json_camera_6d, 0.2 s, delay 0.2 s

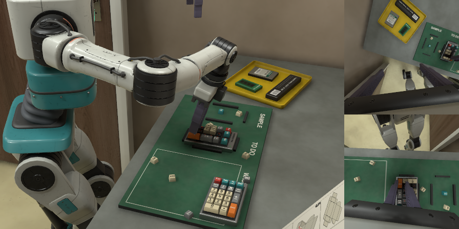R 69 34 1285, -23 76 60, 41 -48 77, 24. L 74 -367 1492, -1 85 53, 15 52 -84, 128. Base. Camera 1580, 1 -85 -53
{"right": {"position": [0.069, 0.034, 1.285], "rotation": [-0.880, -0.429, 0.203, 0.413, -0.481, 0.773], "gripper": 0.024}, "left": {"position": [0.074, -0.367, 1.492], "rotation": [0.988, -0.075, 0.133, 0.152, 0.524, -0.838], "gripper": 0.128}, "base": [0.000, 0.000, 0.000]}

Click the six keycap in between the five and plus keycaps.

{"right": {"position": [-0.012, 0.065, 1.236], "rotation": [-0.784, -0.520, 0.338, 0.582, -0.428, 0.692], "gripper": 0.024}, "left": {"position": [0.073, -0.367, 1.492], "rotation": [0.988, -0.076, 0.132, 0.152, 0.525, -0.837], "gripper": 0.128}, "base": [0.000, 0.000, 0.000]}
